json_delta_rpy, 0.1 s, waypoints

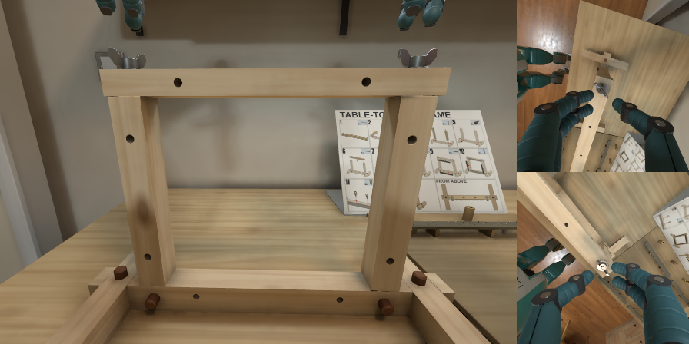R 464 -160 368, 1 0 -100, 79 -61 1, 26, tips 0 -22 145, 12 20 146, -12 21 146. L 472 136 370, -1 1 -100, 98 20 0, 26, tips 0 22 145, 12 -21 146, -12 -21 146. Base. Head 0 15. Camera 200 0 266, 96 0 -26, 0 -100 0

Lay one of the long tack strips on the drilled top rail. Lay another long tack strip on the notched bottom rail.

{"right": {"position": {"x": 0.1, "y": -0.1, "z": 3.3}, "rotation": {"roll": 0.1, "pitch": 0.1, "yaw": 0.8}, "grip": 0.21, "thumb": {"thumb_x": 0.0, "thumb_y": -0.6, "thumb_z": 0.5}, "index": {"index_x": 0.0, "index_y": 0.1, "index_z": -0.1}, "middle": {"middle_x": 0.0, "middle_y": -0.4, "middle_z": 0.0}}, "left": {"position": {"x": 0.6, "y": 0.1, "z": 3.6}, "rotation": {"roll": 0.0, "pitch": 0.3, "yaw": 0.3}, "thumb": {"thumb_x": 0.0, "thumb_y": 0.5, "thumb_z": -0.4}, "index": {"index_x": 0.0, "index_y": -0.2, "index_z": -0.1}, "middle": {"middle_x": 0.0, "middle_y": 0.1, "middle_z": 0.1}}, "base": {"forward": 0.2, "left": -0.4, "turn_left": 0.0}, "head": {"pan": -0.8, "tilt": 0.5}}
